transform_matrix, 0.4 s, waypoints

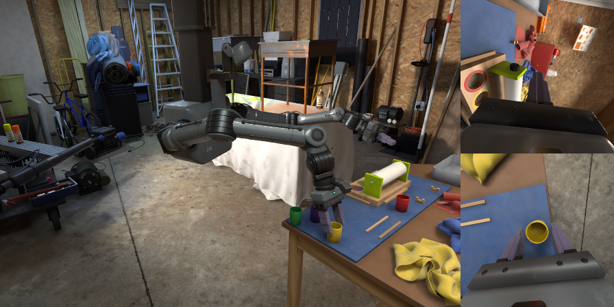R 695 -232 62, 31 -12 -94, -35 -94 0, 54. L 781 348 179, 88 -40 -26, 25 -9 96, 0. Base. Camera 868 -1062 613, -52 78 -35, 84 54 -4
right matrix: 0.883 -0.349 0.314 0.695 -0.329 -0.937 -0.115 -0.232 0.335 -0.001 -0.942 0.062; gripper: 0.054
left matrix: 0.412 0.247 0.877 0.781 0.911 -0.089 -0.403 0.348 -0.022 0.965 -0.262 0.179; gripper: 0.000
base: 0.000 0.000 0.000

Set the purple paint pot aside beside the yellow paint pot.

right matrix: 0.914 -0.239 0.327 0.664 -0.226 -0.971 -0.079 -0.205 0.337 -0.002 -0.942 0.116; gripper: 0.060
